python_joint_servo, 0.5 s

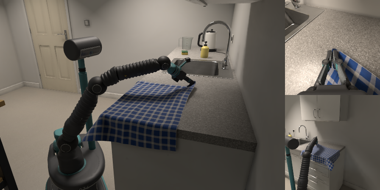R joints -71 25 53 14 48 169, 275 739 940, 10 81 -57, 98 -17 -8, 2. Torso joints 139. Camera 1159 -19 1333, -83 40 -39, 44 90 -1
arm.servo_j([-1.235, 0.440, 0.932, 0.236, 0.833, 2.952])
arm.gripper.move(0.002)
torso.move(0.139)

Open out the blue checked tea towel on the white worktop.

arm.servo_j([-1.306, 0.540, 0.901, 0.179, 0.543, 2.959])
arm.gripper.move(0.000)
